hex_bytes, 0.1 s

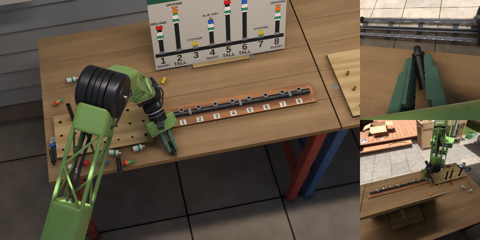R -48 1722 857, 39 66 -64, -85 0 -52, 14. Base. Camera 1736, -1 87 50, 100 1 0

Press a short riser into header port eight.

888808781800800800FFF800800800
